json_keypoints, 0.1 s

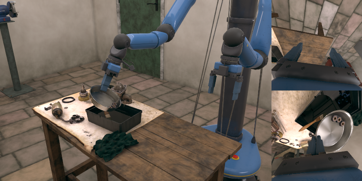R 765 -230 152, 42 -16 -89, 42 90 4, 6. L 514 223 170, 21 1 -98, 0 100 1, 94. Camera 1437 659 601, -65 -66 -39, -70 71 -3
{"right": {"points": [714.3, -211.7, 259.4, 759.9, -242.0, 151.9, 770.7, -218.9, 153.0]}, "left": {"points": [489.1, 222.1, 287.1, 513.7, 279.8, 169.9, 513.8, 165.8, 169.3]}}

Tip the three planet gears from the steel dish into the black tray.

{"right": {"points": [717.5, -223.9, 261.1, 767.7, -256.5, 156.6, 776.0, -238.3, 156.8]}, "left": {"points": [488.6, 222.6, 287.3, 513.3, 280.2, 170.1, 513.3, 166.2, 169.6]}}
